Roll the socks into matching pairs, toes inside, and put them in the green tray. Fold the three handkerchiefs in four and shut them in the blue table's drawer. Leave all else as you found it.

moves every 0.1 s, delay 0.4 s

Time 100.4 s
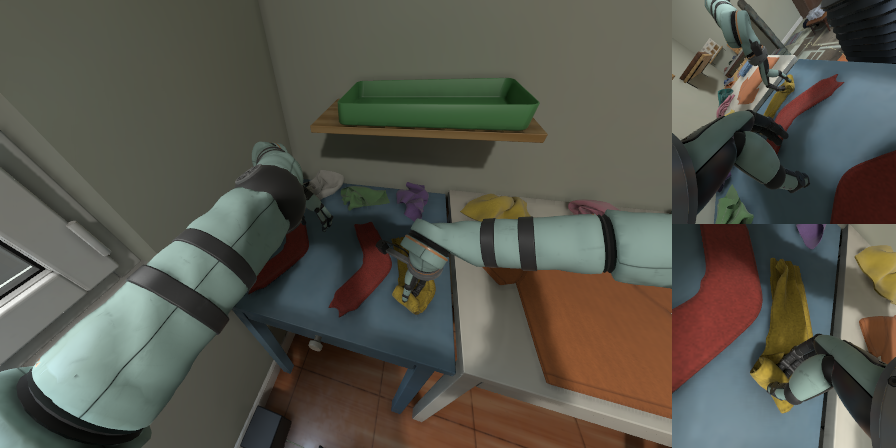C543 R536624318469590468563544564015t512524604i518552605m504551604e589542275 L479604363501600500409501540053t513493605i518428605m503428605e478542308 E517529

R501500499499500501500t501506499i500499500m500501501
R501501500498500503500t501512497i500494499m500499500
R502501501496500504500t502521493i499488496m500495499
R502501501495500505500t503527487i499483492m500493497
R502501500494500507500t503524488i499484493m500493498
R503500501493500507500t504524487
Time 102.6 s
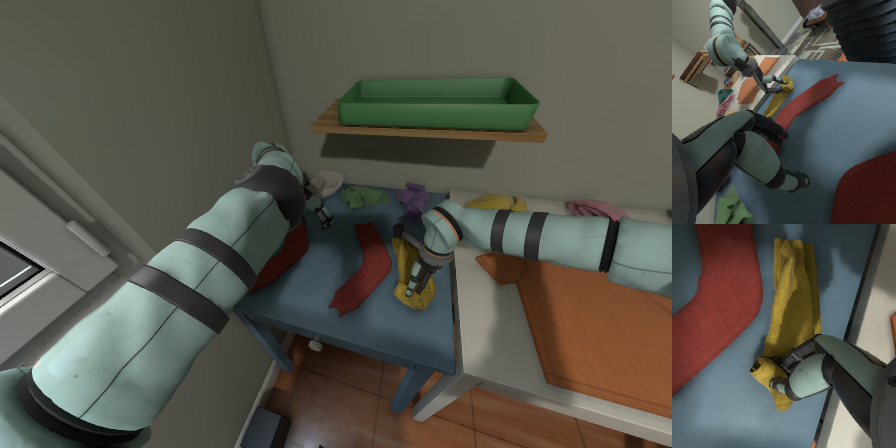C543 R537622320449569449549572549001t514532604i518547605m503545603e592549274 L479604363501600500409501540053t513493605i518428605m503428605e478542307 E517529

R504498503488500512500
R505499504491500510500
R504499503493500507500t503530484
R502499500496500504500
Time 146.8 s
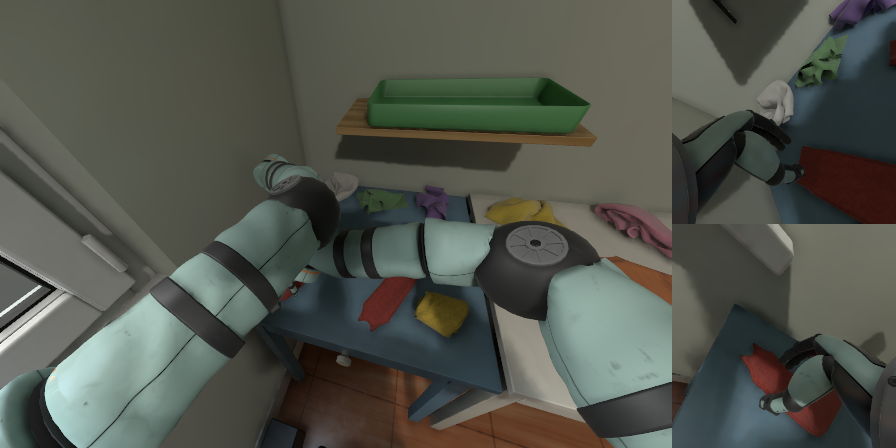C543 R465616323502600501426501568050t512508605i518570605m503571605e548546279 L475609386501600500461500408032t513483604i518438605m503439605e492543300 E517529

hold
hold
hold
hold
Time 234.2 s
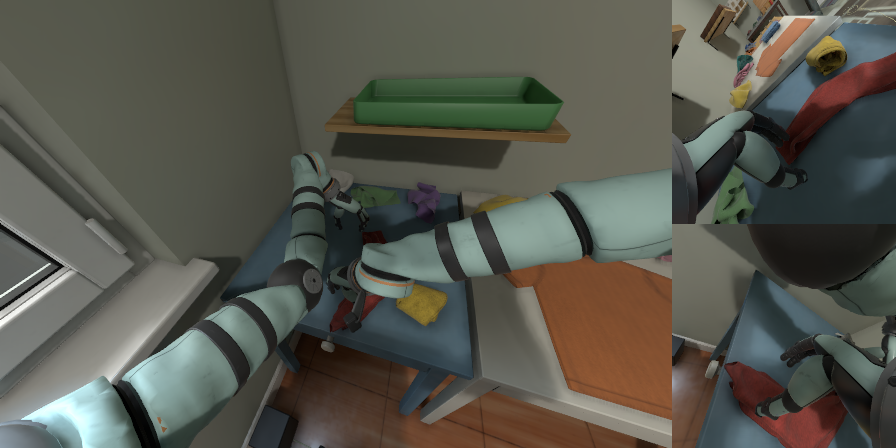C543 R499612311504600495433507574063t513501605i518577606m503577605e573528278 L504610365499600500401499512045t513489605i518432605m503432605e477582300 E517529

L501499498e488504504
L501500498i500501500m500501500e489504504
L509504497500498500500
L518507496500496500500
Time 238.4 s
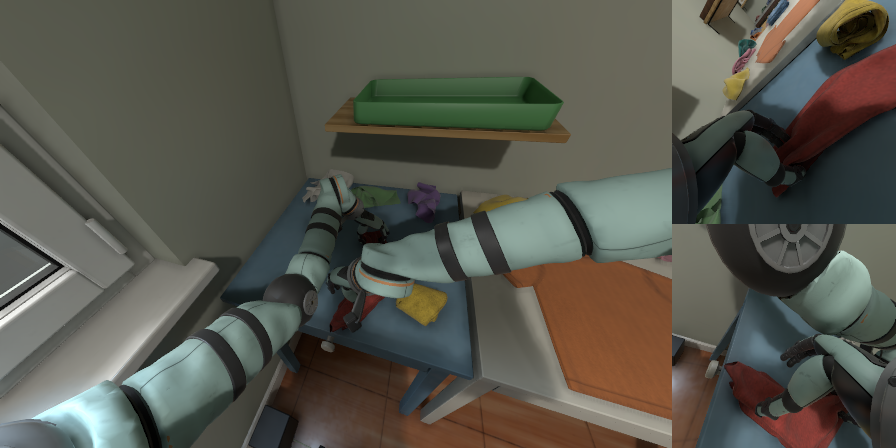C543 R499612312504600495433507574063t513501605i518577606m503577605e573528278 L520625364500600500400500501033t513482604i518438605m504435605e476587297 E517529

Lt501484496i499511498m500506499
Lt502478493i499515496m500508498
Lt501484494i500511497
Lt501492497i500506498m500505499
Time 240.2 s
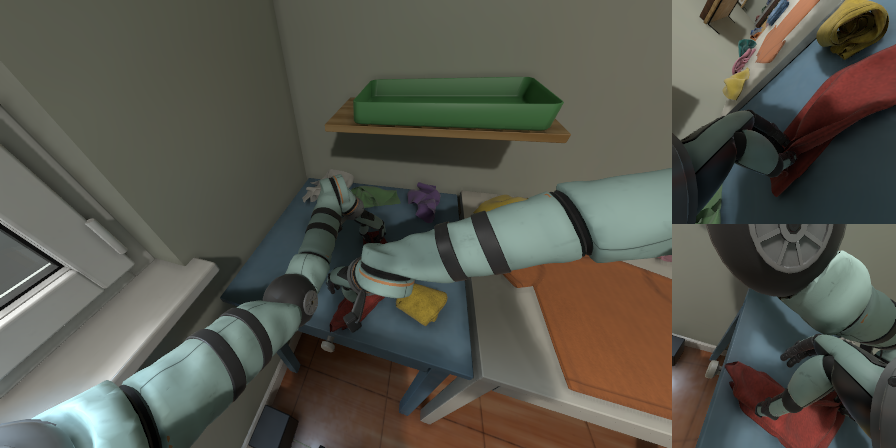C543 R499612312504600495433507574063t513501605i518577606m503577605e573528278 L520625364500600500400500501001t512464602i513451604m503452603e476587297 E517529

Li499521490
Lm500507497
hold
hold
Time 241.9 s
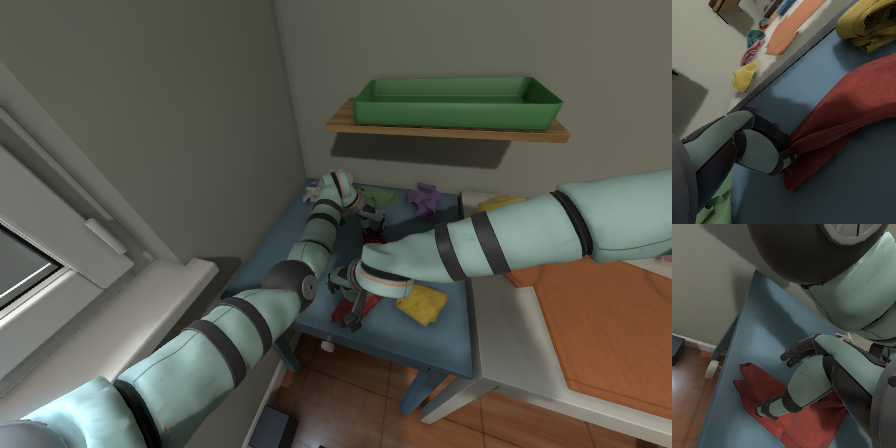C543 R499612312504600495433507574063t513501605i518577606m503577605e573528278 L521623370500600500400500492000t515464603i519451605m504453604e477580301 E517529

Lt502475486
hold
hold
hold
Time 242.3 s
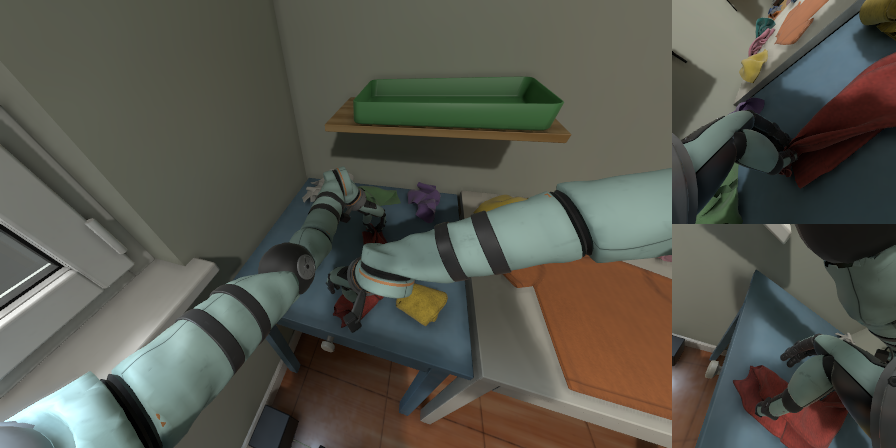C543 R499612311504600495433507574063t513501605i518577606m503577605e573528277 L523623374500600500401500484000t515464603i519451605m503453604e477573304 E517529

hold
L499497496
L498497495
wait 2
L499498497
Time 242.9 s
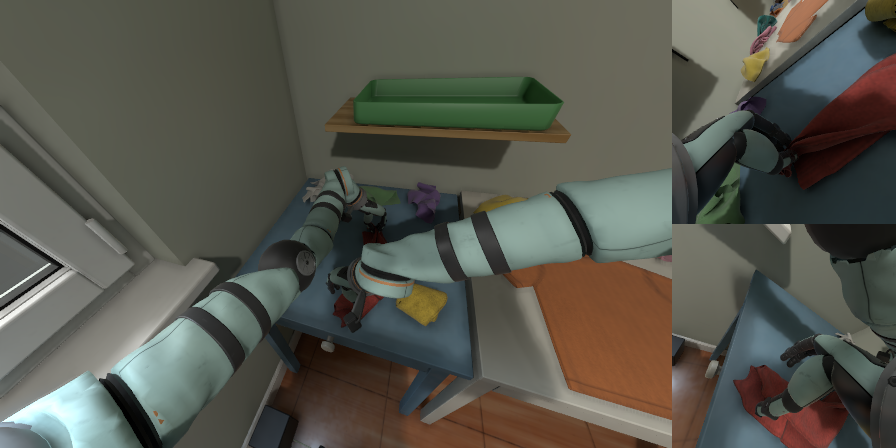C543 R499613311504600495433507574063t513501605i518577606m503577605e573528278 L523623374500600500401500484000t515465603i519451606m503453604e477573304 E517529

hold
Lt501477489i497519491m500507497
Lt501480491i497517493m500506498
Lt500482492i497516493m501505498
Lt499491496i499510496m501502499
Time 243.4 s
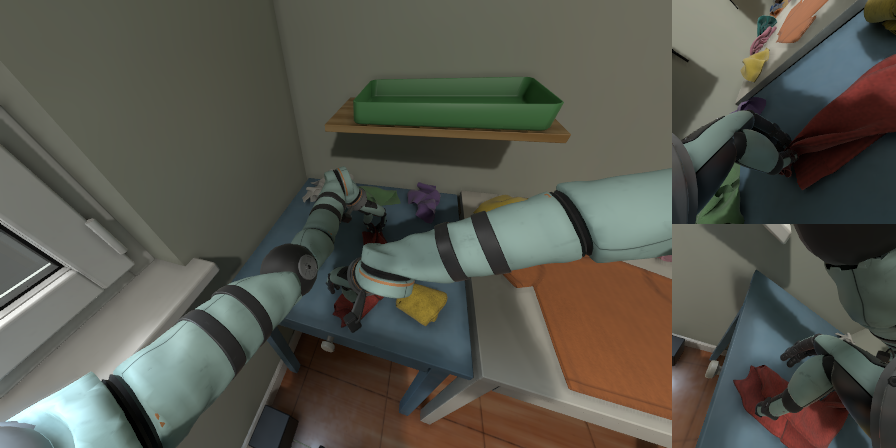C543 R499613311504600495433507574063t513501605i518577606m503577605e573528278 L523623374500600500401500484000t515465603i519451606m503453604e477574303 E517529

Lt500504500i503501499m500496500
L498498497t499508501i503497500m500495501e502495501
Lt498509501m500495501
Lt498508501i501496500
Lt499507501i500495500m500495500
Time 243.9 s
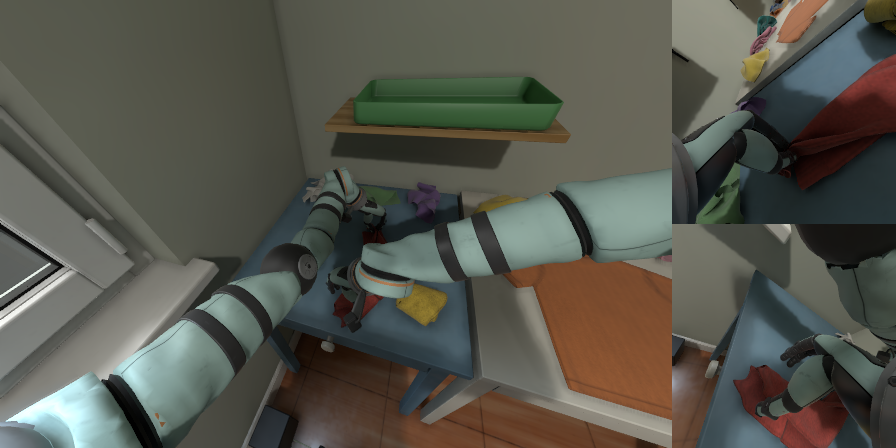C543 R499613311504600495433507574063t513501605i518577606m503577605e573528278 L523623374500600500401500484001t514465603i516451606m504453604e477574303 E517529

L499497496t500504500m500497500
Lt500502500
Li500499500
Lt500503500i500497500m500496500
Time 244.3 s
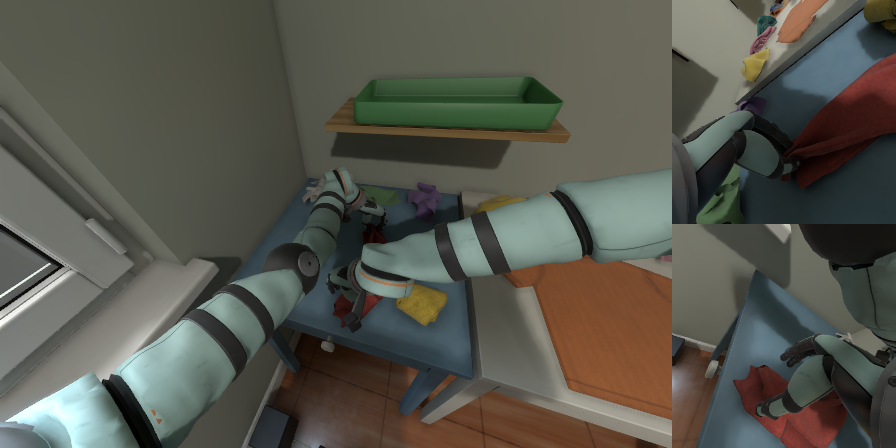C543 R499612311504600495433507574063t513501605i518577606m503577605e573528278 L522623374500600500401500484015t512474604i518448605m504447605e478574303 E517529

L498498497
Li500497500
hold
L498497497t500504500i500496500m500497500
L497495497i500497500
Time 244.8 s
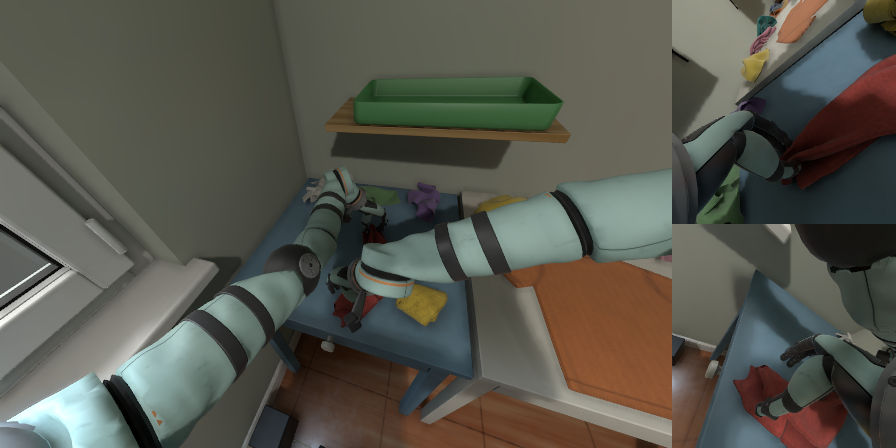C543 R499612311504600495433507574063t513501605i518577606m503577605e573528278 L522623374500600500401500484021t512478604i517444605m504444605e479574302 E517529

L492487496500501500500t500505500i500496500m500495500
L485474496500504500500t501504500i500496500m500496500
L479469495500506500500t501504500m500496500
L474472493500507500500
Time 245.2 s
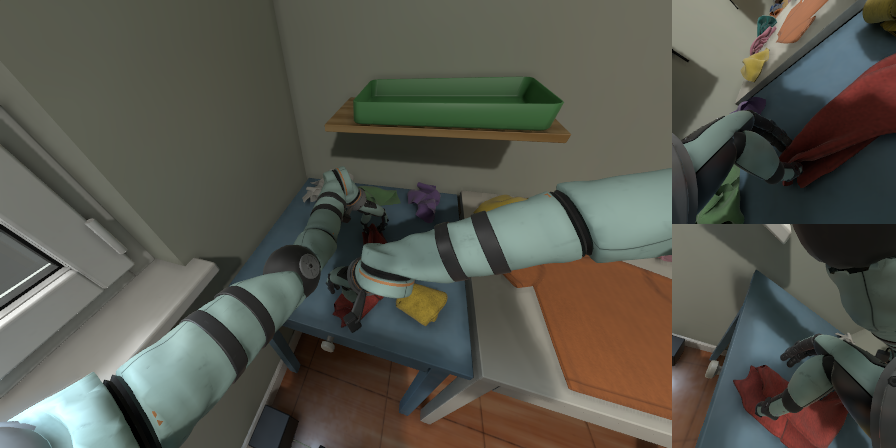C543 R499612311504600495433507574063t513501605i518577606m503577605e573528278 L522623374500600500401500484029t512481604i518440605m504440605e479575302 E517529

L469479491500509500500
L463485489499511500500t500501500
L459488487499513501500
L456489486499514501500
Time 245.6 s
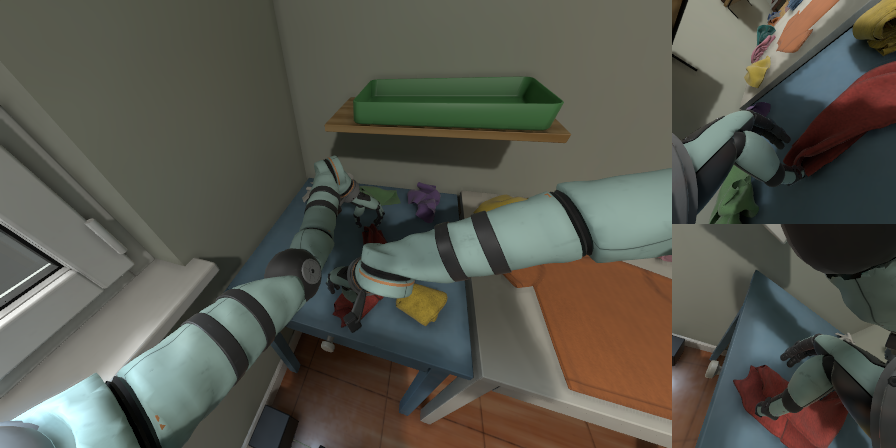C543 R499612311504600495433507574063t513501605i518577606m503577605e573528278 L515613373500600501400500490038t513486604i518435605m504435605e478577301 E517529

L457490486499515500500
L460492486499514500500
L467494488499511500500
L477495490499508500500
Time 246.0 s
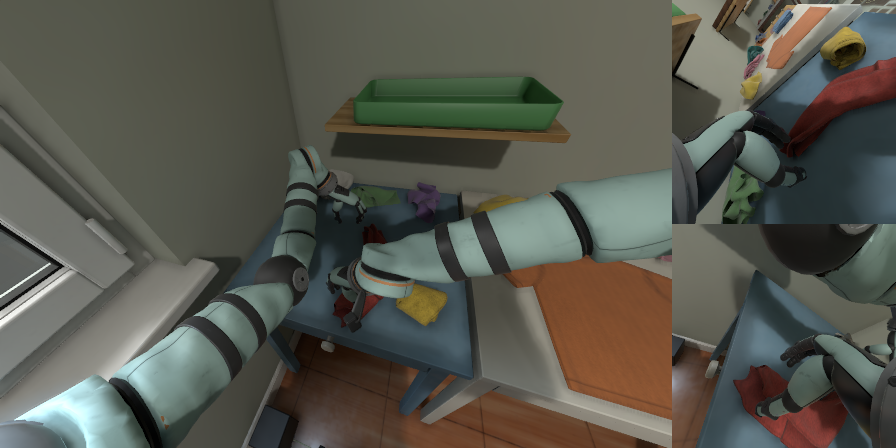C543 R499612311504600495433507574063t513501605i518577606m503577605e573528278 L499607368500600501400500508040t513487604i518435605m504434605e468583303 E517529

L486497493499505500500
hold
hold
hold
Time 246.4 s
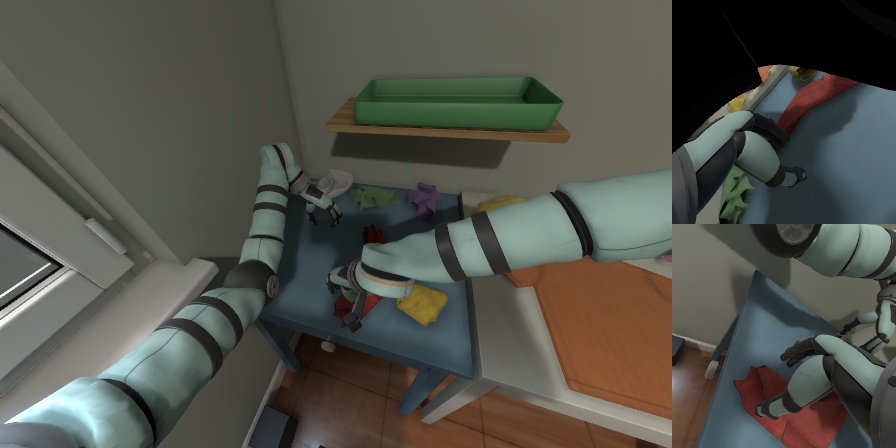C543 R499612311504600495433507574063t513501605i518577606m503577605e574528278 L484604363500600501403500526040t513487604i518435605m504434605e453587305 E517529

hold
hold
L500498499
L501498500
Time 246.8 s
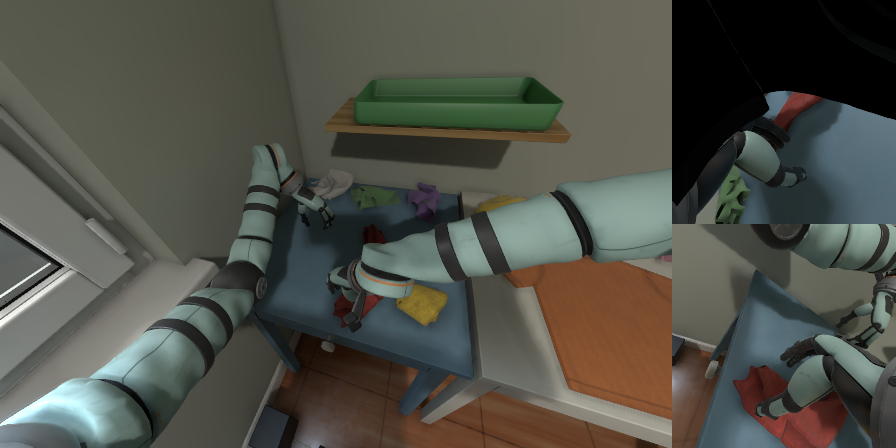C543 R499612312504600495433507574063t513501605i518577606m503577605e573528278 L481604362500600500404500529040t513487604i518435605m504434605e451587305 E517529

hold
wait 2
R500499499500501500500
R500499499500503500500
R501499499501505500500
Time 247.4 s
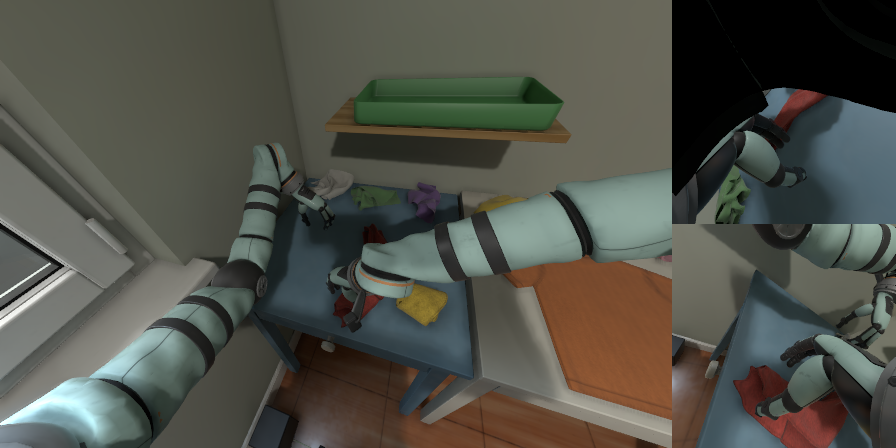C543 R499612311504600495433507574063t513501605i518577606m503577605e573528278 L481604363500600500404500529040t513487604i518435605m504434605e452586305 E517529

R501499499501506501500
R501500499500508501500
R501500499500511501500i500501500
R501499499501513501500t500505500i499498500m500498500
R501499499502513501500t500501500i499500500m500499500
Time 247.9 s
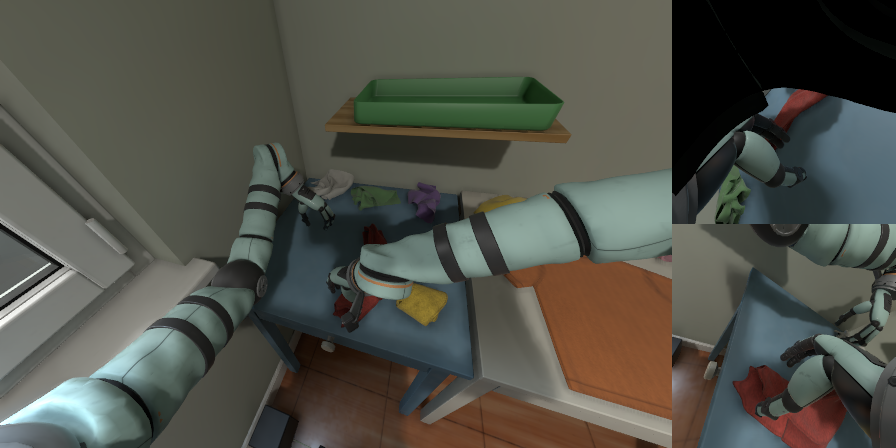C543 R499613312504600495436507577063t513501605i518577606m503577605e573528278 L481604363500600500404500529040t513487604i518435605m504434605e452586305 E517529

R501499499502514501500t500507500i500496500m500498500
R501500499501516501500t500498500i500501500m500502500
R501500499501517501500
R501500499502517501500m500502500
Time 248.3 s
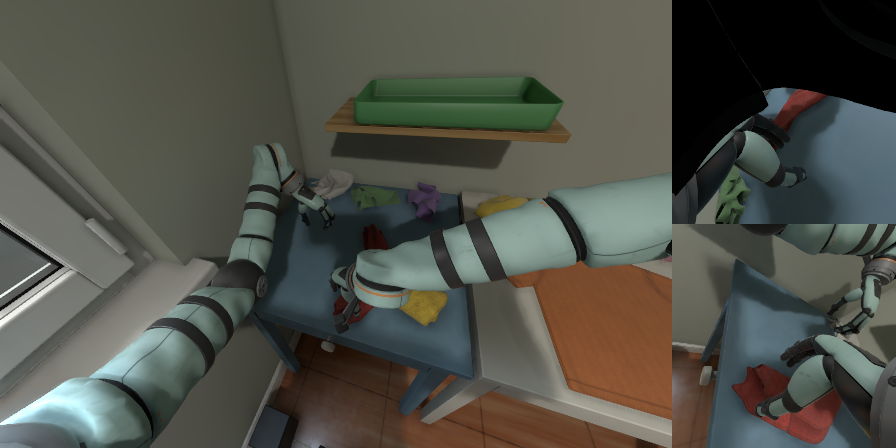C543 R500613312501600495451505587061t513503605i518577606m503576605e572530278 L481604363500600500404500529040t513487604i518435605m504434605e452586305 E517529

R501500499502517501500
R501501499502518501500
R501501499502518501500
R501500498502517501500
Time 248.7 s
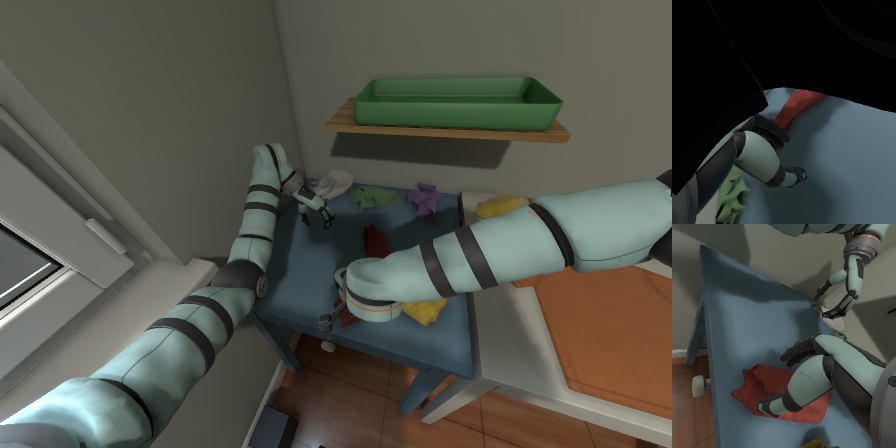C543 R500614312499600497474503596062t513503605i518577606m503577605e569530279 L481604363500600500404500529040t513487604i518435605m504434605e452586305 E517529

R501500498502517501500
R501501499502517500500
R501501499502516500500
R500500498502515500500t500499500
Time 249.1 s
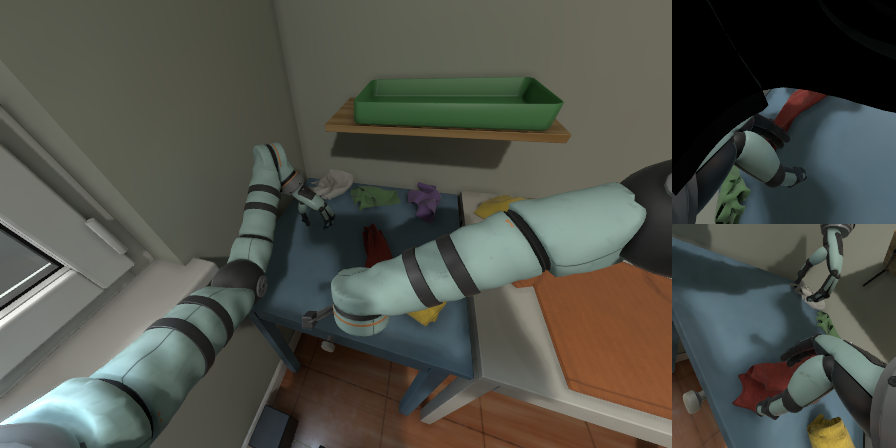C543 R500615312496600500501500600063t513502605i518577606m503577605e564531280 L481604363500600500404500529040t513487604i518435605m504434605e452586305 E517529

R500501498502514500500
R501501499502515501500
R501501498502516501500
R500501498503517500500i500501500
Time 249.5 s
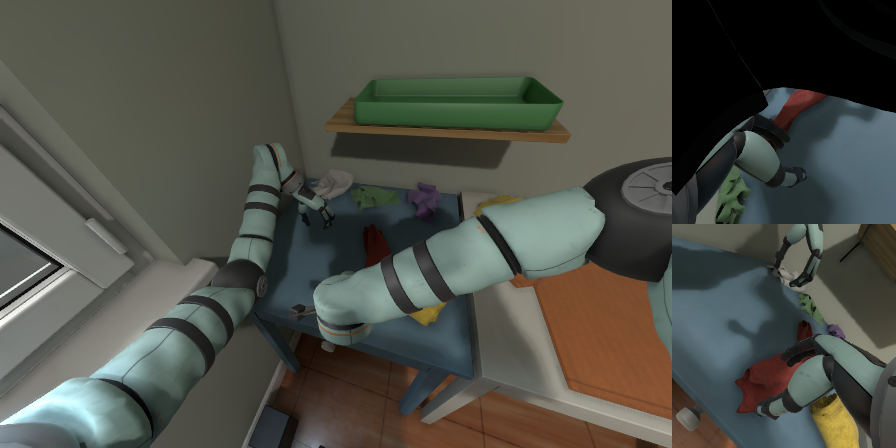C543 R500616312496600504526497597063t513502605i518577606m503577605e557532280 L481604363500600500404500529040t513487604i518435605m504434605e452586305 E517529

R500502498503518500500t500504500i500498500m500499500
R500502498502517500500t500501500i500501500m501500500
R501503498502516500500t500505500i500497500m500498500
R501503498503515500500t500498500i500502500m500501500
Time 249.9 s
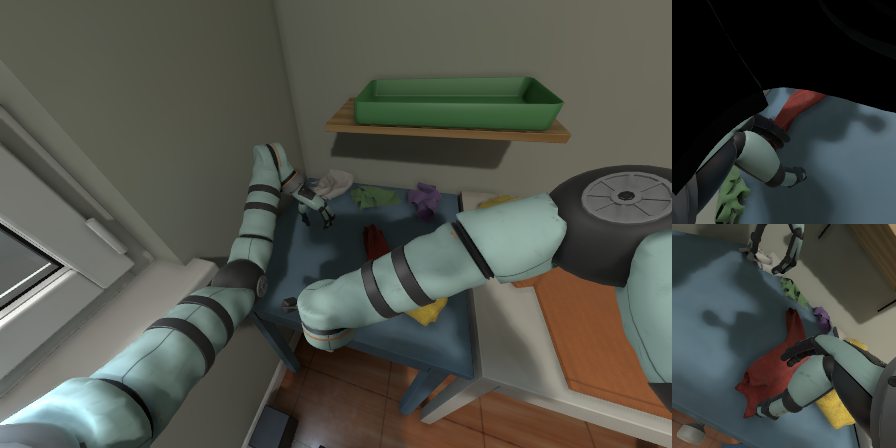C543 R500617312496600508548495588064t513501605i518577606m503577605e551533280 L482604363500600500404500529040t513487604i518435605m504434605e452586305 E517529

R501504499502513500500e491512500
R501505499502511499500e494516501
R500506498502507499500e495513500
R500507499501504500500e496511500
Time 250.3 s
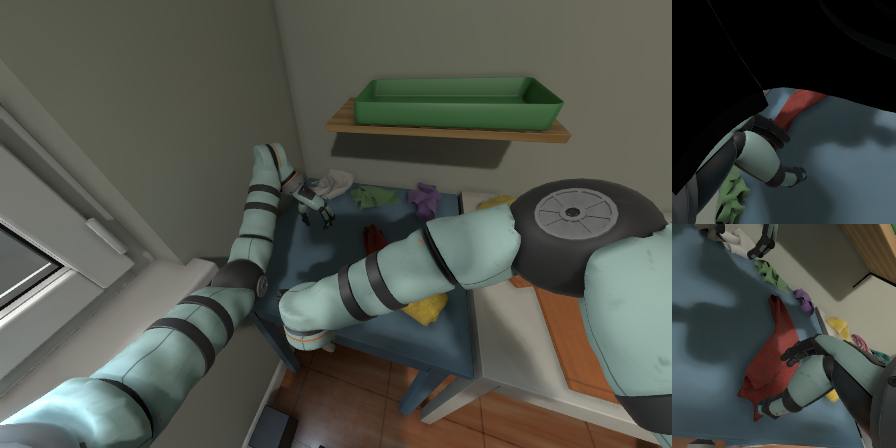C543 R500619312499599512569492572060t513504605i518576606m504577605e544536280 L482604363500600500404500529040t513487604i518435605m504434605e452586305 E517529

R500510499e497512500
R501513498500501500500e500517501 L500498498
R501508499e501514501
hold
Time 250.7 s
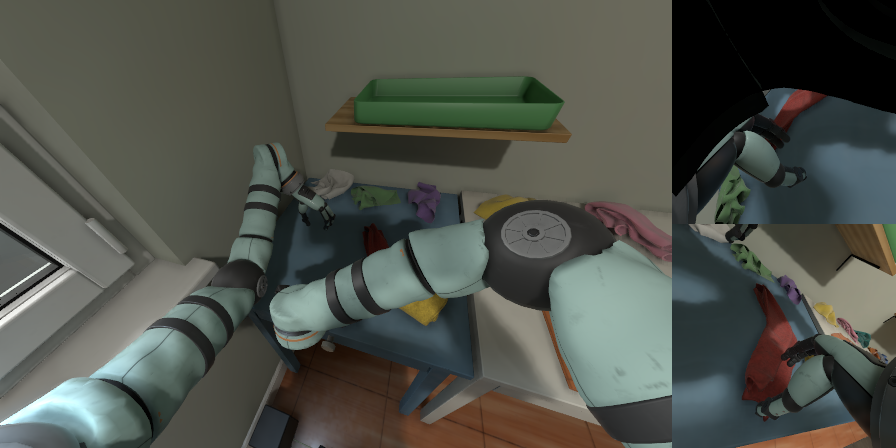C543 R500622312502599514578490561065t513501605i518578606m503578605e542541280 L482604363500600500404500529040t513487604i518435605m504434605e452586305 E517529

Rt500499500
hold
R500501499501499499500
R500501499502496498500t501499499
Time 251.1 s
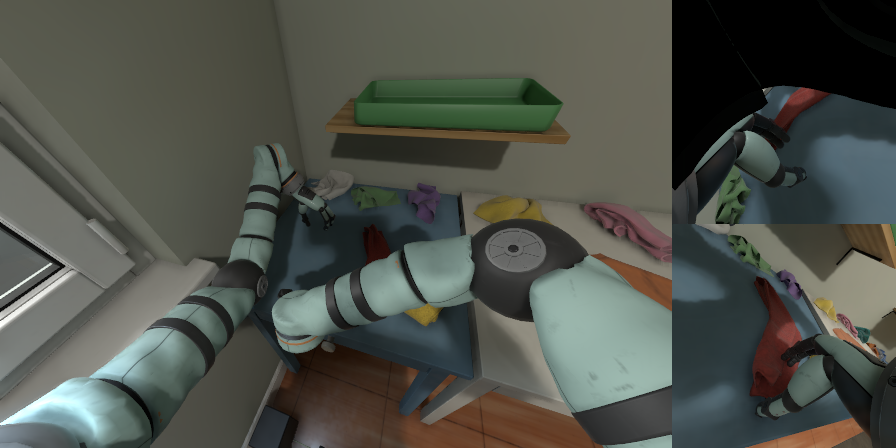C543 R500626312502599514579490560065t512501605i518578606m503578605e542545280 L482604363500600500404500529040t513487604i518435605m504434605e452586305 E517529

R499500500502492497500
R498500501503490497500
R499499502503490497500t500501500m500499500
R500500502502493498500i500499500
Rt500504501m500497500
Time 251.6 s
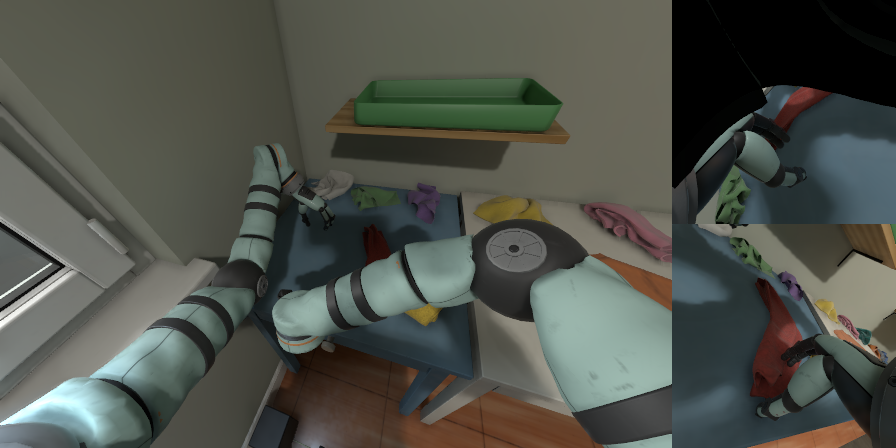C543 R500626312502599515577489563065t513501604i518578606m503578605e542545280 L482604363500600500404500529040t513487604i518435605m504434605e452586306 E517529

R502501500500499500500i500497500m500497500
R502502500499500501500t500507501m500496500
R502502501499500501500m500497500
R502502501t500506500i500498499m500496500
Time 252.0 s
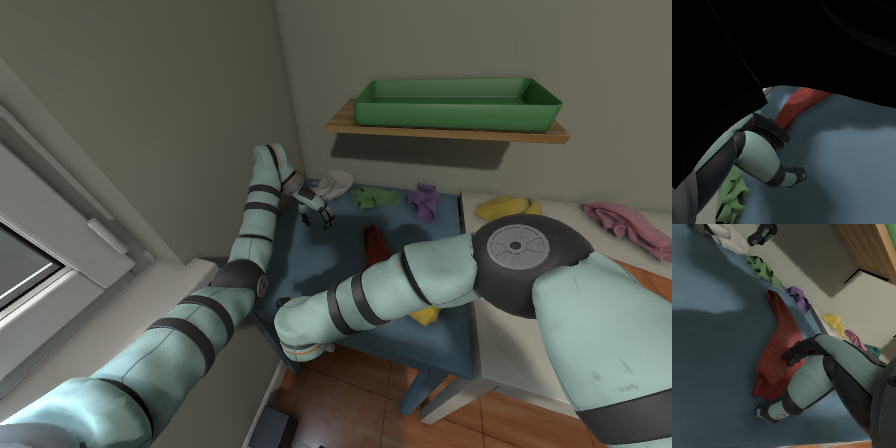C543 R499625314503598518569485571066t512499604i518578606m503577605e542543280 L482604363500600500404500529040t513487604i518435605m504434605e452586306 E517529

Ri500498499
R502502500t500502501i500497500m500495500
Rt500502501i500495500
R502502500502500498500t500507501i500497501m500499500
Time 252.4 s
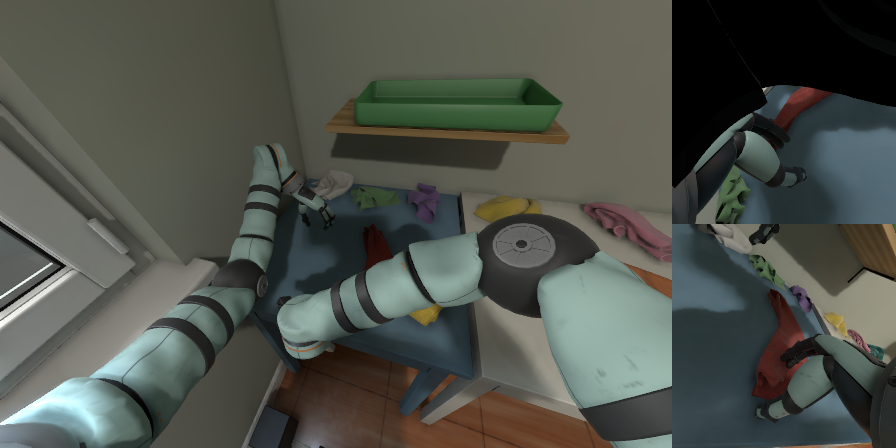C543 R500626314501599516569488572063t512499604i518575606m503573605e544544281 L482604363500600500404500529040t513487604i518435605m504434605e452586306 E517529

R502502500t501518500i500491500m500497499
R502502500502500498500t501525499i500489499m500496499
Rt502533496i500484497m500493498
R502503501502500498500t502531494i500485496m500490498
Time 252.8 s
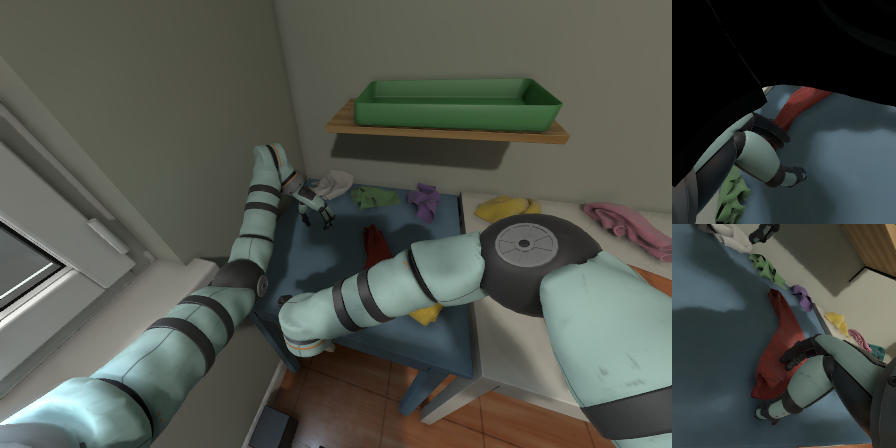C543 R500626314501599516569488572059t513498604i517570605m504569605e544544281 L482604363500600500404500529040t513487604i518435605m504434605e452586306 E517529

Rt502527492i500483496m500486498
R501498499502500499500t501516494m500488498
Rt500503500i500497500m500495500
Rt499490504i500506502m500505502
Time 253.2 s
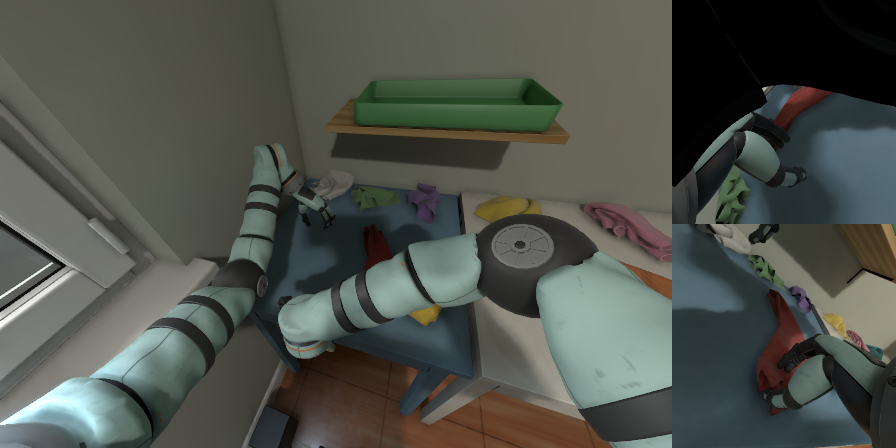C543 R500626314503598517569486571019t514527602i517555603m504562604e543544280 L482604363500600500404500529040t513487604i518435605m504434605e452586305 E517529

Rt498482505i500512503m500510503
Rt498481504i500513502m500509502
Rt499487502i500508501m500506501
Rt499489501
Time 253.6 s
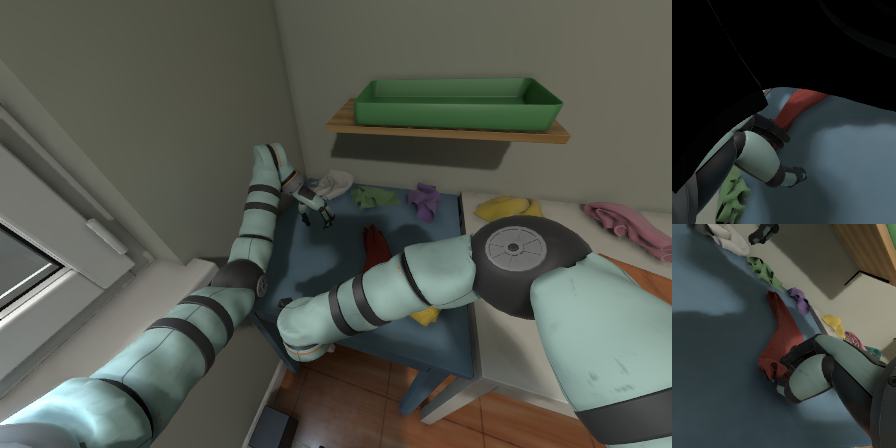C543 R500626314504598519568484571006t514534601i518551603m504553603e542544280 L482604363500600500404500529040t513487604i518435605m504434605e452586305 E517529

Rt499489501m500501500
Rt499489501
R500501498i500499500m500499500
hold
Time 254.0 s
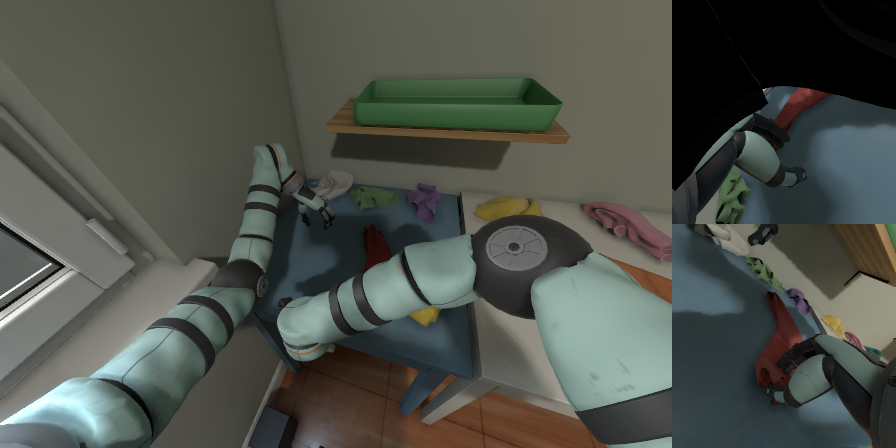C543 R500626314503598519568484571028t513522604i518562605m503562605e542544280 L482604363500600500404500529040t513487604i518435605m504434605e452586305 E517529

Rt500497501i500496500m500496500
R501502499t500507499i500494499m500497499
R501502499501500499500t502519495i499487497m500494498
Rt503530488i499481493m500490496
R502501500t503527489i499483494m500491497
Ri500488495m500492498
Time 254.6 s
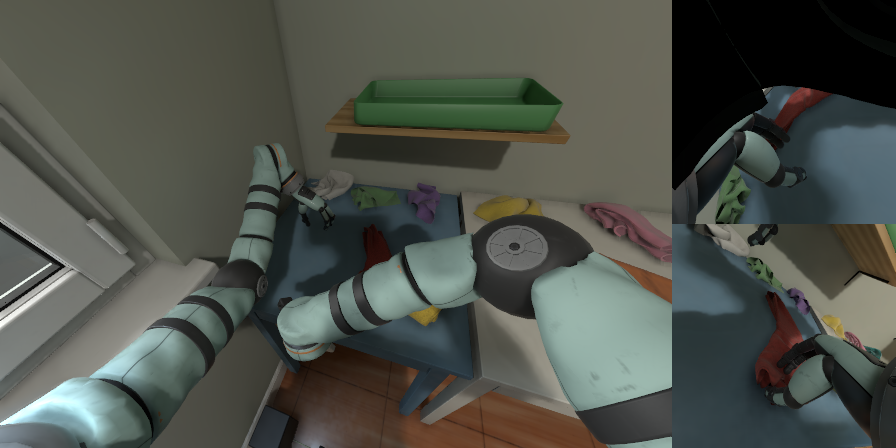C543 R500626314503598519568484571028t513520604i518560605m503560605e542544280 L481604363500600500404500529040t513487604i518435605m504434605e452586305 E517529

R501499499i500487496
Rt501512495i500489496m500497500
Rt500505499i500492499m500499501
Rm500498501
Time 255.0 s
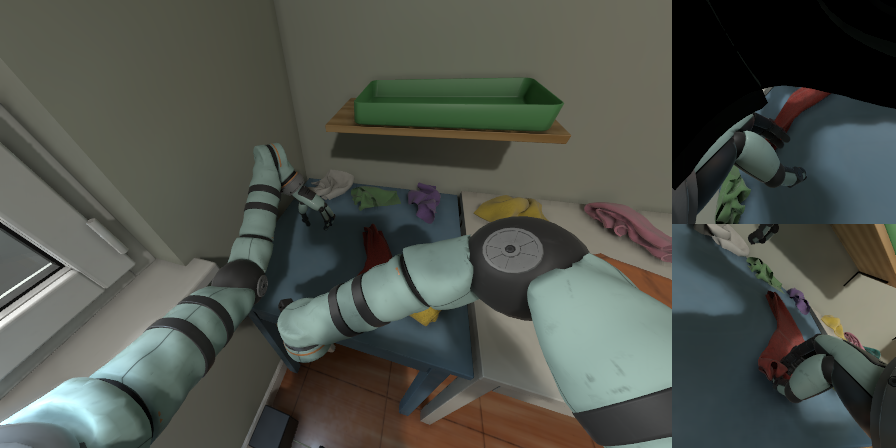C543 R501627314504598519568483571002t514537600i517550603m503552602e542544280 L482604363500600500404500529040t513487604i518435605m504434605e452586305 E517529

R501500500t501509497i500490497m500496500
Rt501514494i500487495m500495499
Rt502518492i500485494m500494498
R501500499499500501500t502520490i499483493m501493498
Rt502521488i498482492m501492497
